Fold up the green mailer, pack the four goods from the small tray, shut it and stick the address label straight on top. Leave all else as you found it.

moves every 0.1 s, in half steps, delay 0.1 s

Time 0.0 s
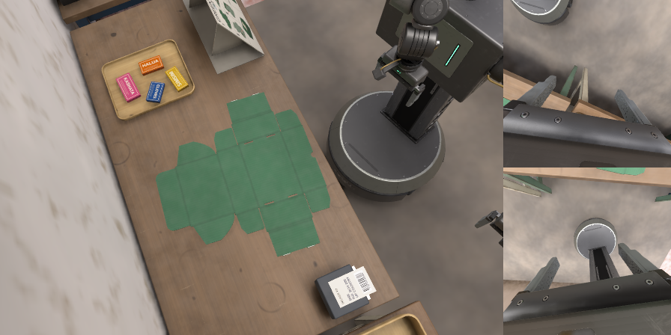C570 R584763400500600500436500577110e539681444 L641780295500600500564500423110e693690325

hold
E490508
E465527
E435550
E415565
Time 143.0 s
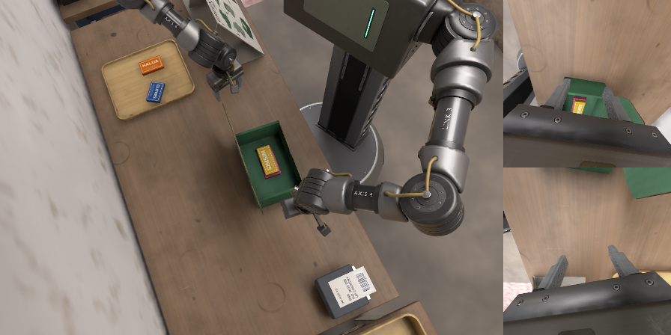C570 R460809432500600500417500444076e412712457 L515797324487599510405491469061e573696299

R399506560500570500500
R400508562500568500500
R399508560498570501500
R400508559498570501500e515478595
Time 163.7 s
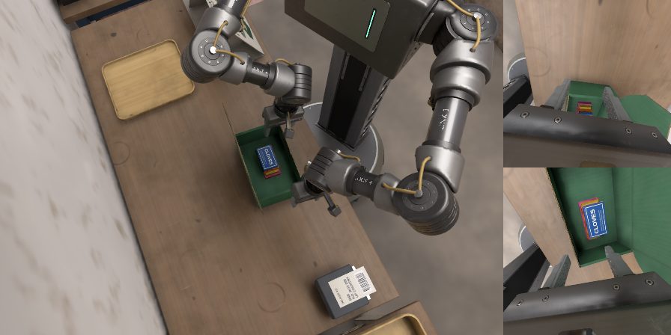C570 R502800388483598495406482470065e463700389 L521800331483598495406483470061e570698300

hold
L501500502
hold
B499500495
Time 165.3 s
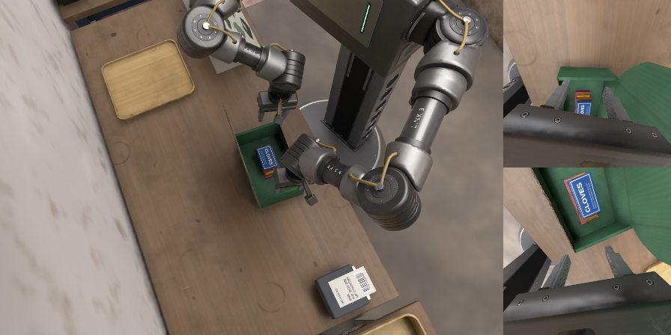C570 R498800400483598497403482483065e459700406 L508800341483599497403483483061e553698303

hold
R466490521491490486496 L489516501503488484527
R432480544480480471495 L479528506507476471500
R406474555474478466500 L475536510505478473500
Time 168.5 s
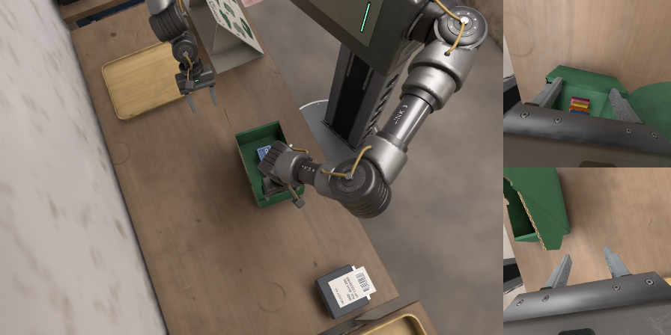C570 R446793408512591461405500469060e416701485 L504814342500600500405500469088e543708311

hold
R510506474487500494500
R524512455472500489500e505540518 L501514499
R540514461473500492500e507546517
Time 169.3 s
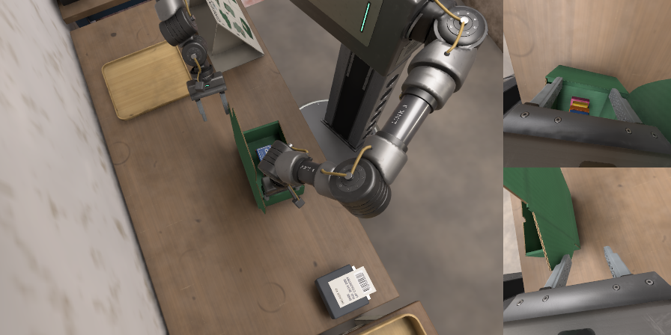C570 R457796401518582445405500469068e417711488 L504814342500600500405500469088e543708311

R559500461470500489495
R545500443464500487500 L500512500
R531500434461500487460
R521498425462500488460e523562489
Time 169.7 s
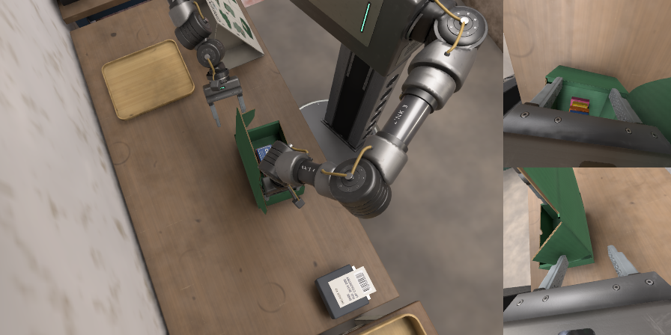C570 R469796394522569431405500469074e420722490 L504814342500600500405500470088e543708311

R512500426467500489460e523554477
R504500447478502494463e516534482
R501502477
hold
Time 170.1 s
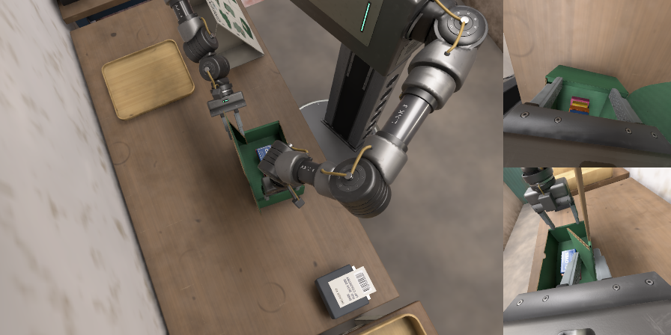C570 R472796381527551418405500469017e424732487 L504814342500600500405500469088e542708311

R499502499500500500495
hold
hold
hold
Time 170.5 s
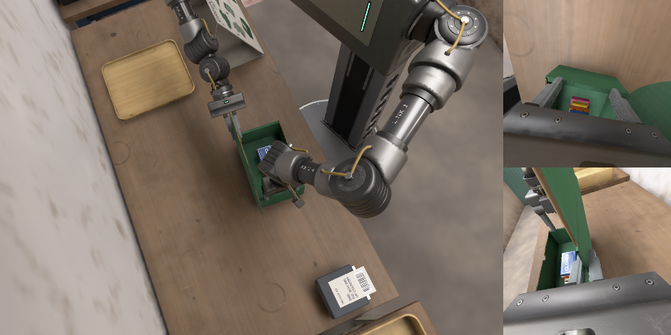C570 R472795381527550418405500468008e424732487 L504814342500600500405500469088e542708311

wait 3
L510482480506500502473
L520454456513500503500
L525446429519500506500
L524458412525500508500
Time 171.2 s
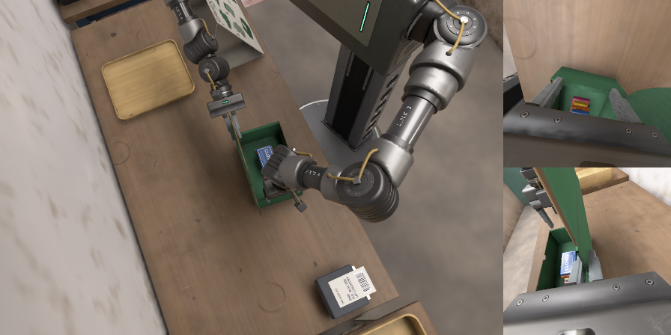C570 R472795381527550418405500469007e424733487 L505811340499600502405500470087e548704307

L499466408532500509500
L463466409533500511500
L436466419533500511500e489492504
L422468428532500509500e453502520
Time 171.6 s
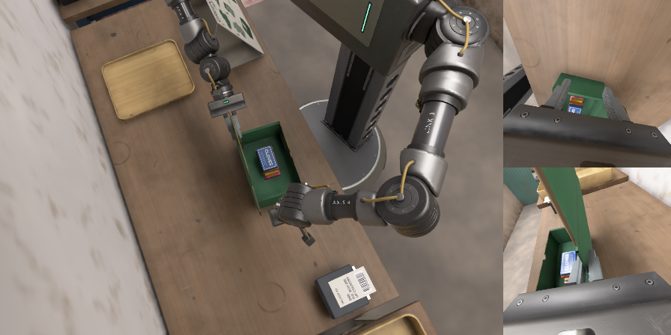C570 R472795381526550418405499469007e424733487 L506801321492597524405500470061e562700300

L406470446529500510500e423512539
L399478472525498508500e400522553
L401486509520498507500
L416494541520500507500
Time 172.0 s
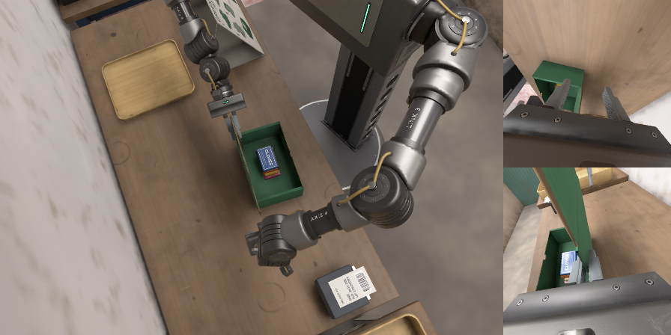C570 R472795380527550418405500469007e424733487 L488796310486589543405500470061e548702307

L461504562517500505500
L507510568514498505509
L542506558512498505500
L554502556513500506517
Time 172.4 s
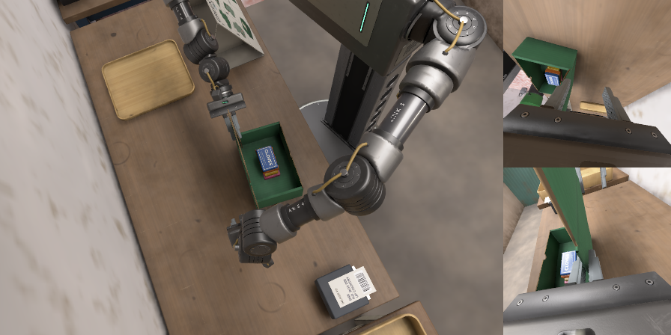C570 R471795381527550418405500469007e424733487 L479795320483583554405500469063e542707311

L542502558520500507500
L527500564530500508495
L507502570536500511500
L493500571538500512460
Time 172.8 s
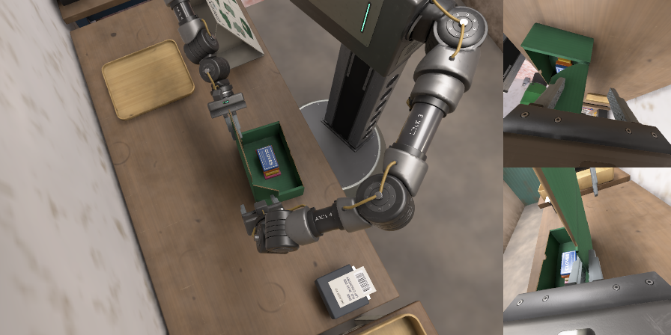C570 R472795381528550418405500468007e424733487 L487796332479573565405500470080e556711304

L478500574538500512460
R499502499500502500500 L467500570533500511460
L473500546522500506463
hold
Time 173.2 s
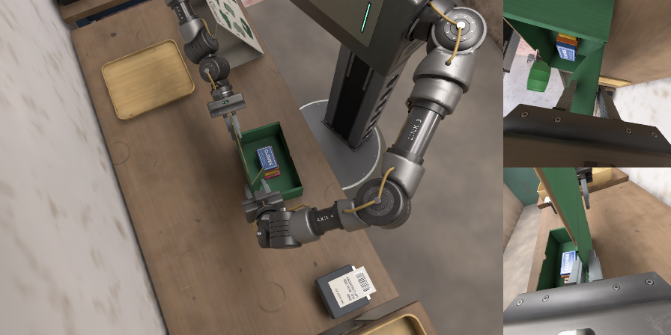C570 R472795381527550418405500469007e424733487 L484796344475556579405500470039e556722307

L497500503
L501502501500498500495
L501502501500498500495
hold
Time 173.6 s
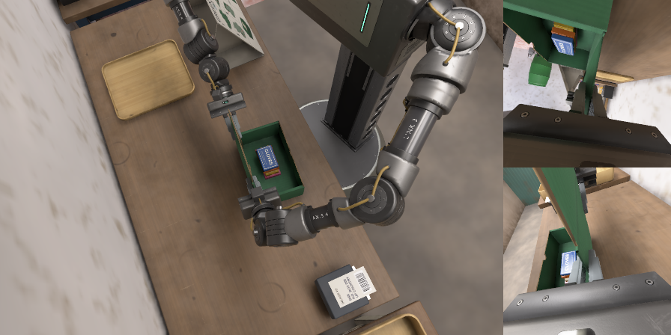C570 R472795381528550418405500468007e424733487 L482796348474550583405500470008e554723309

hold
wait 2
R499500501500504500540
R499498504500504500540
R499498507500504500538
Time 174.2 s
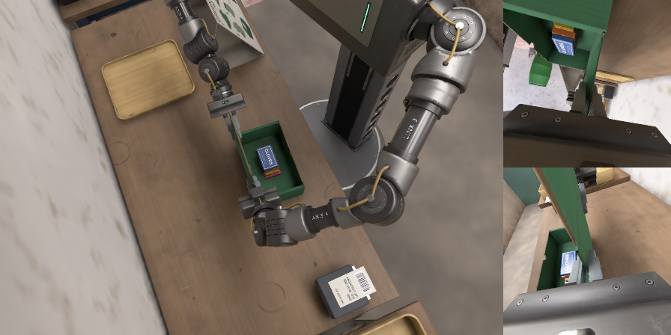C570 R472795381528550418405500468012e424733487 L482796348475550583404500471008e554723309

R498492514501502499540
R487476545507502501529
R476454572514502505500
R471432578529500510500
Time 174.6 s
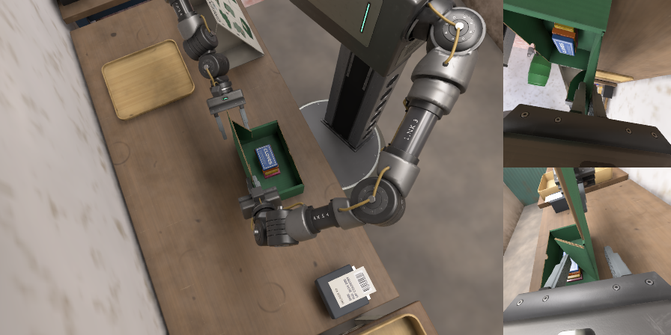C570 R471793385527552419405501469069e423730491 L482796348474550583405500470008e555724309

R473416564540498512500e462368501
R472406544551498515500e460340451
R468404525556498518500e470324407
R457416488558500519500e494326361
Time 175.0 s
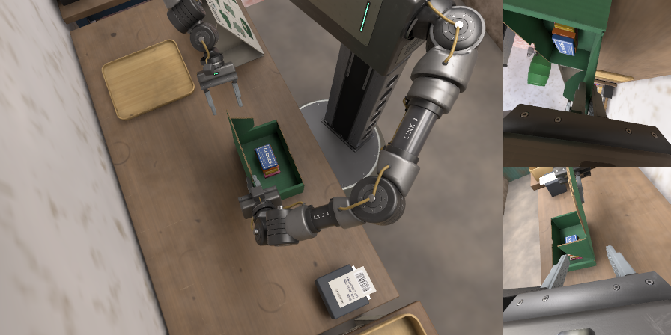C570 R465778398522571434405501469069e417707494 L482796348474550583405500470008e555724309

R448428456559500520500
R446436434559500520500
R456442423558500519500
R483458410549502517500
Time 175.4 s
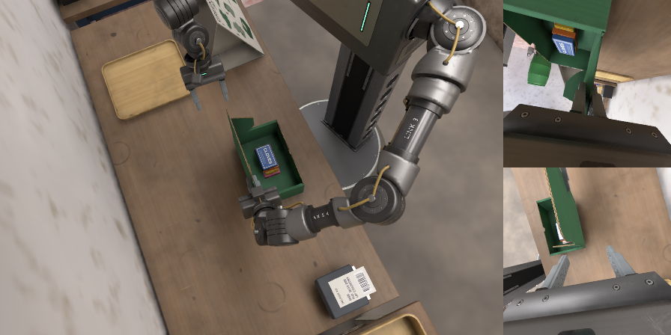C570 R456763393511593466405500469069e419676465 L482796348474550583405500470008e555723309

R514480403542502513500
R535510403532500509500
R546532415522500509500e593514371
R557536454e566516417 L501502499
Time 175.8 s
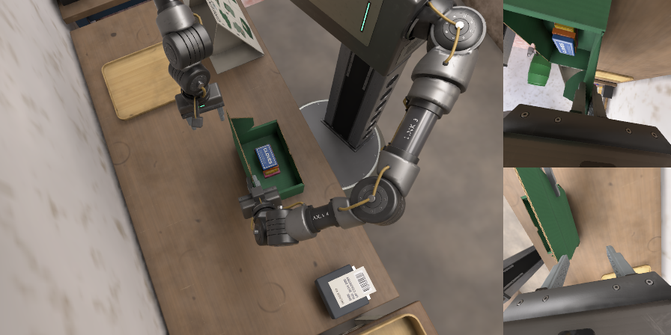C570 R456758374503600495405501470069e436667432 L482796348474550583405500470008e555723309

R567528490503500503500
R570524514
R569532521
R559548518
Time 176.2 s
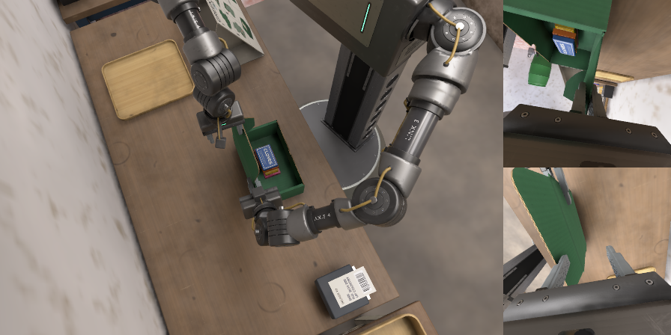C570 R468764369500600500405500470069e445670420 L483796348474550583405499470008e555724308

R548562513500500500496
R533572508
R523574504
R511550502
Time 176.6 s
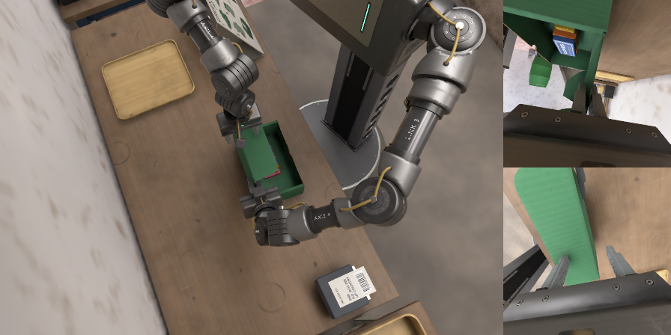C570 R478775373499600500405499470065e447678417 L483796348474550583404499471008e555723308

R504524501
hold
hold
hold
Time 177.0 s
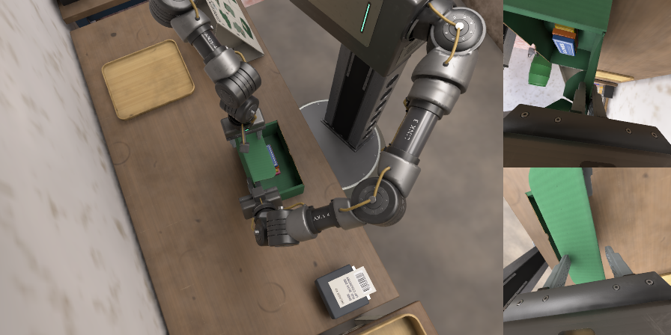C570 R479781373500600500405500470065e447683416 L482796348474550583405500470008e555724308

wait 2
L500500497500498500540
L502500494500496500540
L502500491500496500540
L506498484499498499540
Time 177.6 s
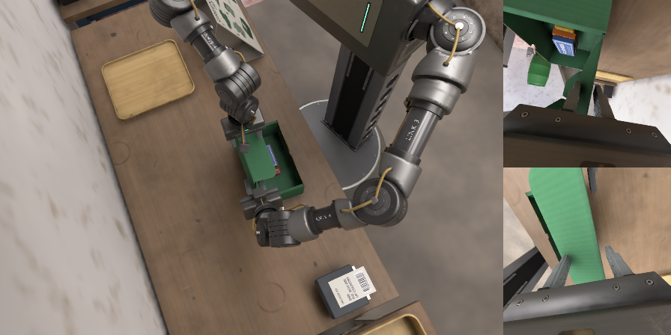C570 R479781373500600500405500470065e447683416 L483796347473550582405500469032e556724308

L518494452494498498531
L532494419486498495529
L544510414471500490500
R501504501500500500496 L554528436458502484509
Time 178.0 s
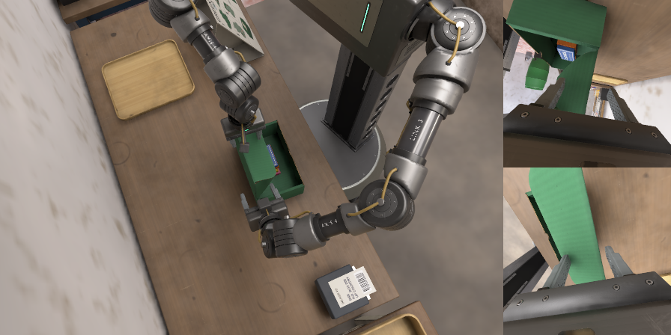C570 R479781373500600500405500470065e447683416 L487795336473556578405499468080e558720306

R513512506 L559546475452500482500e535464475
R526522510500498500500 L561556506452500485500
R535528512 L562560542457500486500
R535530512500498500506e516518485 L557554559464500487500
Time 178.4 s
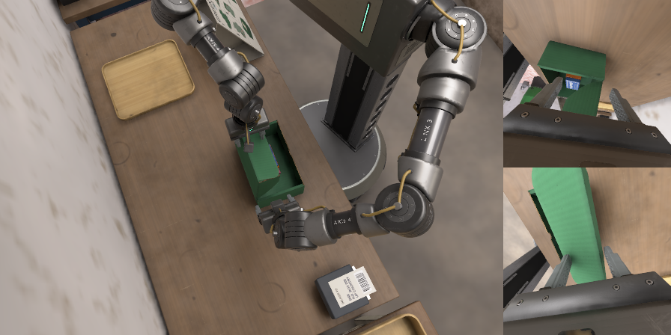C570 R482783374501600500405501469061e447684415 L498803331480578559405500468088e565713301

R530534511 L537534546477500493500
R526538510
R522542509
R520540507
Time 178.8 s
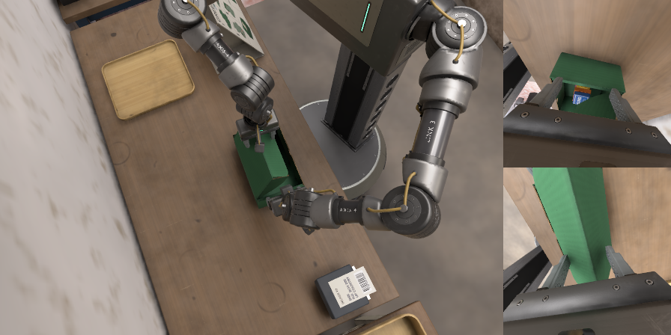C570 R489790376501600500405501469067e450689412 L506811339484588544405499468088e568715300

R512528505 L499500501
hold
hold
hold
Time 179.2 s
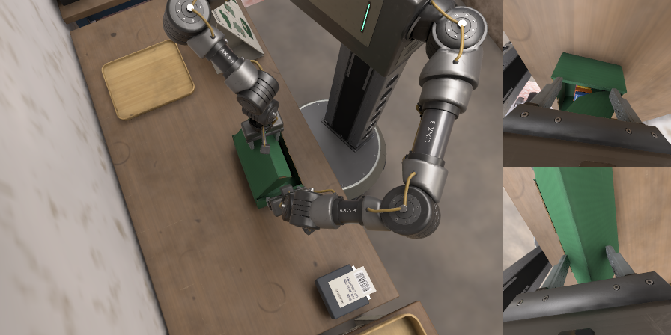C570 R492794377501600500405500468068e452693411 L506811340484588545405499468088e568715300

hold
hold
hold
L497502500
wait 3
L497506503499500499500
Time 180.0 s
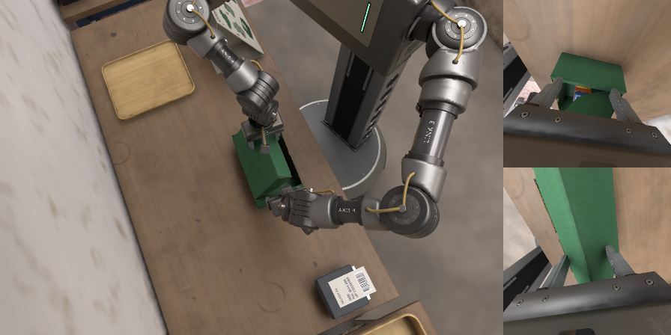C570 R492794377501600500405501468068e452693411 L505811340484588545405499468088e568715300

L495510509
L495514509
L497514503
hold
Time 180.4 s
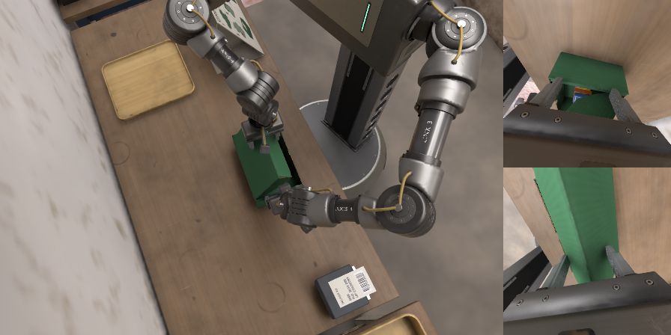C570 R492794377501600500405501468068e452693411 L505813341485588544405500468088e566716301

hold
hold
L499502499
L499506499
L500510500
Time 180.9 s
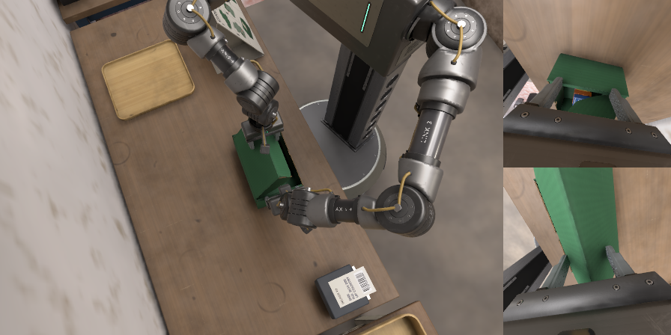C570 R492794377501600500405501468068e452693411 L505814341485588544405500468088e566717301

L500514500
L500516500
hold
hold
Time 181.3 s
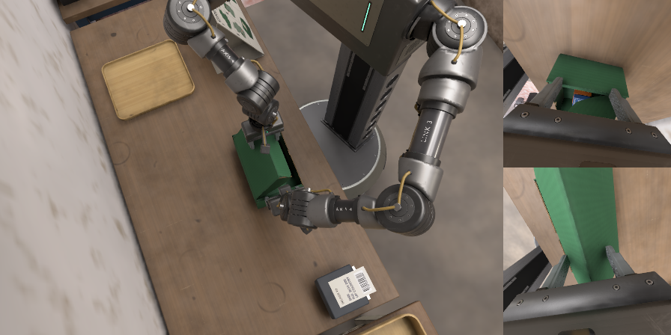C570 R492794377501600500405500468068e452693411 L505814341484588545405500468088e566718302

R499522501501500501504 L500518500
R503542503501500501518
R503556503 L500516500
R501556501501500499518
R507548501
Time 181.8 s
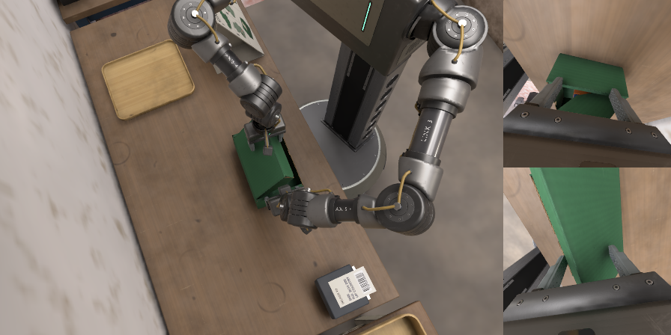C570 R493800378500600500405500468085e453698410 L505814341484588545405500468088e566718302

R513542503500500500505 L501514501
R514538505
R510530504500500497516e507518498
R509522502
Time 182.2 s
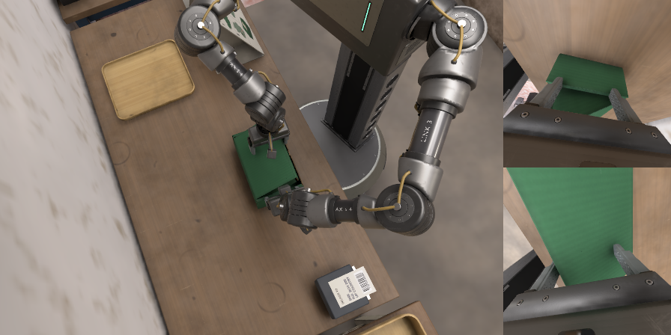C570 R496807378498600500405498468094e456704409 L504814341484588545405500468088e566718302

R509518502
R510518504
R510516504e496526507
R509516502e494530510
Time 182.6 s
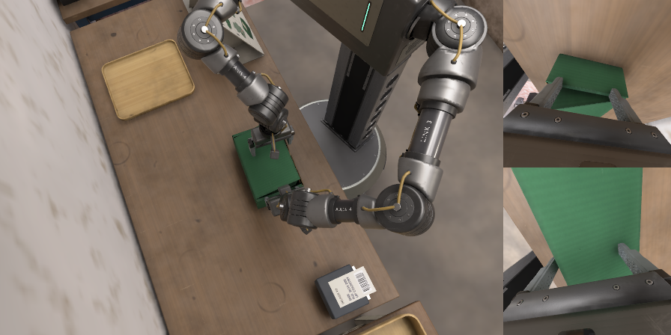C570 R497811379498600499405498468110e458706408 L504814341484588545405500468088e566718302

R509520502e496534510
R504520501
R503518500
R500512500
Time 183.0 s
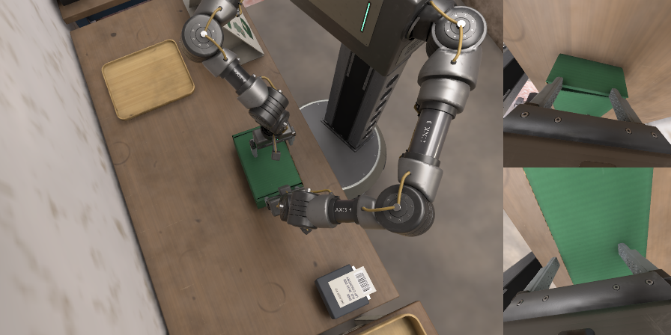C570 R498814379499600499405499468110e457711409 L504814341484588545405500468088e566718302

hold
hold
R497462503 L515478484499500501460
R491424508497500495460 L532446467496500504460
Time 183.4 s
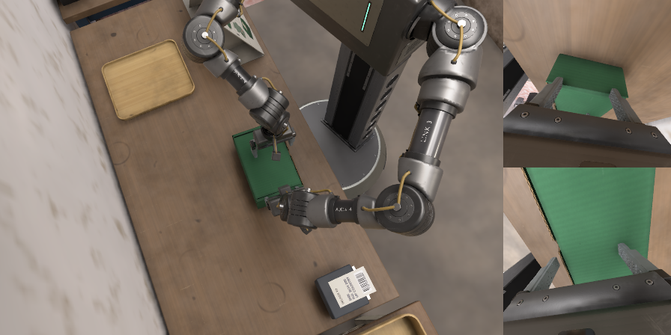C570 R498814379498600499405498468110e458712409 L504814341484588545405500468088e566718302

R475428513477500490460 L555444450492498515460
R463464524455500482460 L580472445490496523473
R452488533440500477460e365536658 L591490442489496528500
R446496537436500476464e369560702 L590492441486496528500
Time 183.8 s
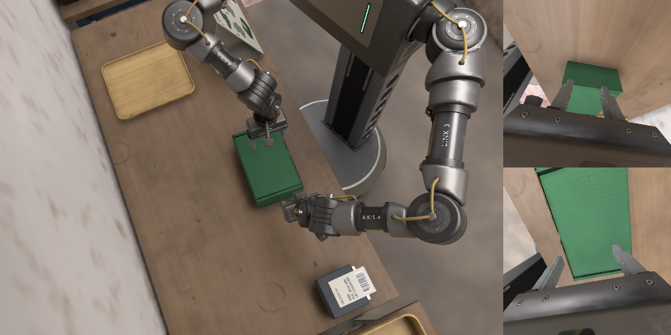C570 R494803382505599485405500468082e444706419 L515806332476588541406490467044e584712296

R444498539436500476500 L590494438487496526500
R444496536441502480500 L591494439489496528500e637482514
R459494525458502490500 L594494439489498528500
R482494511 L594494439489498528500
